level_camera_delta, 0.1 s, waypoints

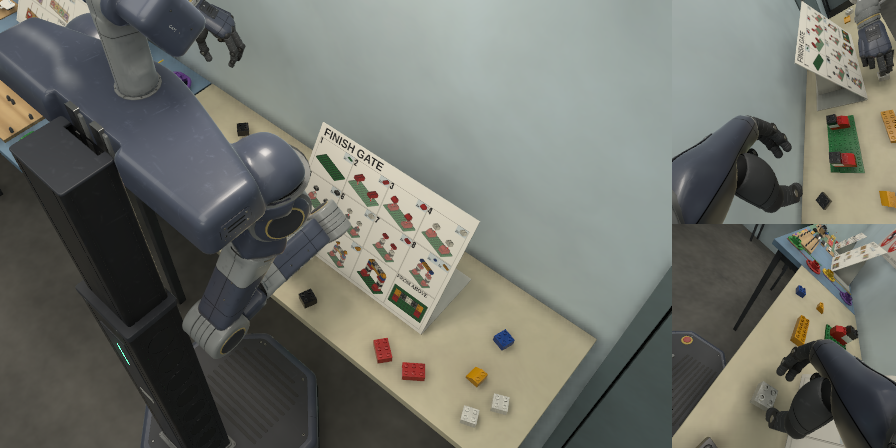R -115 1267 866, 0 100 0, -74 0 67, 43, tips 15 18 124, 24 75 125, 7 76 125, -10 40 66, -21 39 59. L -274 1016 1246, 0 100 0, -97 0 22, 42, tips 15 -18 125, 24 -75 125, 6 -75 125, -10 -41 66, -21 -39 59. Base. Camera 1328, 0 80 60, 100 1 0

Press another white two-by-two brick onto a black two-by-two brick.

R500500500500500500499t500500500i500500500r500500499l499500500 L500500500501501500501t500500500i500500500m500499500r500500499l501500499 B500500500
